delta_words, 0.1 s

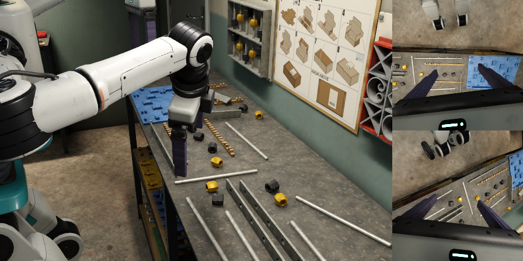R -23 385 726, -4 93 37, 25 -35 90, 128. L -162 284 1124, 0 100 0, -45 0 89, 128. Base. Camera 552, -1 43 90, 100 2 0

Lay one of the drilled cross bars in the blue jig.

R right 8 down 20 away 12 tipnear 2 ccw 1 tipleft 1 L right 0
